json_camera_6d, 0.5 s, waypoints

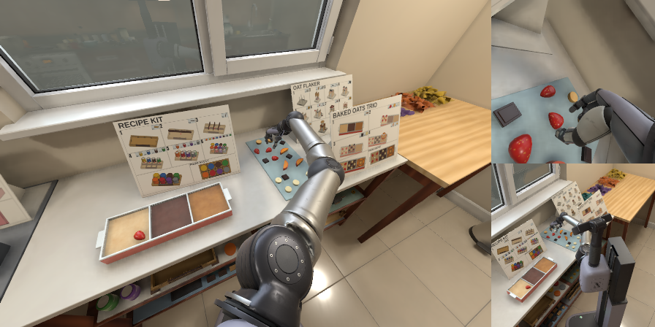R 126 -96 827, 0 71 70, -63 -55 55, 22, tips 13 15 105, 13 63 106, 6 37 62, -8 34 55. Base. Head -67 45. Camera 573, 0 -70 -71
{"arm": {"position": [0.126, -0.096, 0.827], "rotation": [-0.778, 0.442, -0.447, -0.629, -0.549, 0.551], "gripper": 0.022, "thumb": [0.013, 0.015, 0.105], "index": [0.013, 0.063, 0.106], "middle": [0.006, 0.037, 0.062], "ring": [-0.008, 0.034, 0.055]}, "base": [0.000, 0.000, 0.000], "head": [-1.177, 0.788]}

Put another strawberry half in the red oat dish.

{"arm": {"position": [0.122, -0.077, 0.853], "rotation": [-0.769, 0.449, -0.455, -0.639, -0.548, 0.540], "gripper": 0.022, "thumb": [0.013, 0.015, 0.105], "index": [0.013, 0.063, 0.105], "middle": [0.006, 0.037, 0.062], "ring": [-0.008, 0.034, 0.055]}, "base": [0.000, 0.000, 0.000], "head": [-1.177, 0.788]}
